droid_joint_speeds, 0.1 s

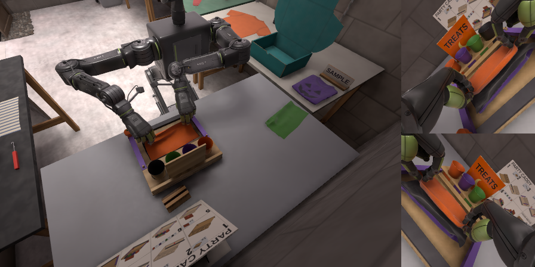R joints 92 96 -84 122 85 -53 10, 415 -380 67, 12 0 -99, 94 32 12, 0, tips 16 42 122, 23 57 125, 6 57 124, -10 43 56, -22 42 51. L joints 101 -13 -93 93 56 -88 94, 407 -201 65, 13 0 -99, -97 23 -13, 0, tips 16 -43 122, 23 -56 125, 6 -55 124, -10 -43 56, -22 -41 51. Torso joints 239. Base. Camera 874 -416 725, -47 30 -83, 53 85 1

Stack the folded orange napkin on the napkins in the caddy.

[-0.05, 0.12, -0.06, 0.11, -0.05, 0.11, 0.00, 1.00, 0.000, 0.000, 0.000, 0.000, 0.000, 0.000, 0.000, 0.000, 0.000, 0.000, 0.000, 0.000, 0.000, 0.000, 0.000, -0.14, -0.06, 0.00, 0.09, -0.17, -0.15, 0.09, 1.00, 0.000, 0.000, 0.000, 0.000, 0.000, 0.000, 0.000, 0.000, 0.000, 0.000, 0.000, 0.000, 0.000, 0.000, 0.000, -0.003, 0.000, 0.000, 0.00]
